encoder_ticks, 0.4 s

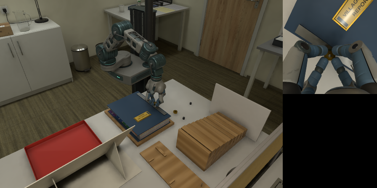R joints -17 -72 37 79 0 64 -168, 230 510 851, 0 0 -100, -23 -97 0, 18, tips 0 -19 156, 19 0 156, 0 18 156, -18 0 157. Torso joints 507. Base. Camera 929 1134 1597, -55 -59 -59, -72 69 -1
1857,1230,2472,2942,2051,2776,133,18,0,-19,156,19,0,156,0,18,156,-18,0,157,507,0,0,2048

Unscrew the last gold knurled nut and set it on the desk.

1836,1240,2456,2924,2052,2809,166,4,0,-7,150,0,-2,146,0,0,147,2,-2,146,507,0,0,2048
